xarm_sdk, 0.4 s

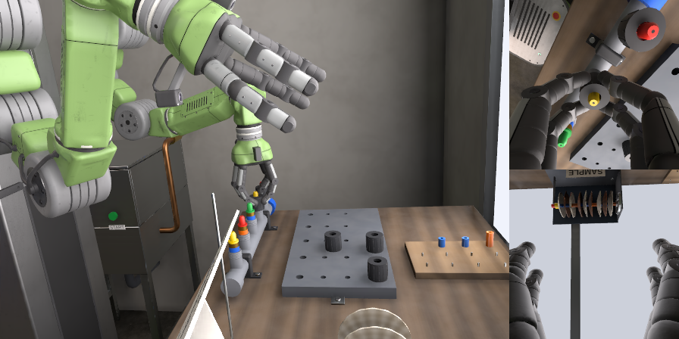R 568 -362 367, 82 0 -57, 0 100 0, 126, tips 18 -74 147, 18 74 147, -18 74 147, -18 -74 147. L 389 141 77, 0 0 -100, 84 54 0, 6, tips 19 11 145, 18 -12 145, -18 -11 145, -18 12 145. Base. Camera 613 -794 409, -22 94 -26, 97 20 -10
right.set_servo_cartesian([567.7, -362.2, 367.4, -179.8, 55.0, -179.9])
right.set_gripper_position(850)
right.move_thumb(18.4, -73.8, 146.7)
right.move_index(18.4, 73.7, 146.7)
right.move_middle(-18.4, 73.7, 146.7)
right.move_ring(-18.4, -73.7, 146.7)
left.set_servo_cartesian([389.1, 140.5, 76.9, 180.0, -0.1, 122.5])
left.set_gripper_position(43)
left.move_thumb(19.1, 10.8, 145.2)
left.move_index(18.4, -11.5, 145.1)
left.move_middle(-18.4, -10.8, 145.2)
left.move_ring(-18.4, 12.0, 145.1)
base.move(0.0, 0.0, 0.0)

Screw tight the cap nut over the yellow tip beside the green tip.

right.set_servo_cartesian([567.6, -361.9, 367.5, -179.8, 55.0, -179.9])
right.move_index(18.4, 73.6, 146.7)
right.move_middle(-18.4, 73.6, 146.7)
left.set_servo_cartesian([389.0, 140.4, 77.4, 180.1, -0.2, 70.0])
left.set_gripper_position(0)
left.move_thumb(18.2, 2.8, 141.2)
left.move_index(19.4, 2.9, 138.6)
left.move_middle(-17.4, 1.8, 139.6)
left.move_ring(-17.4, -2.5, 138.6)
base.move(0.1, 0.0, 0.0)
